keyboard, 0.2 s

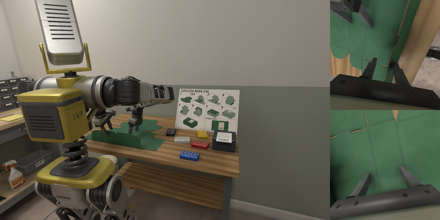R -245 502 1127, -30 95 12, 37 0 93, 80. L -383 446 1032, 12 95 29, -35 31 -88, 45. Base. Camera 519, -1 30 95, 100 5 0

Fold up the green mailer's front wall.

L> a47 f4 s1 k4 j2 x1
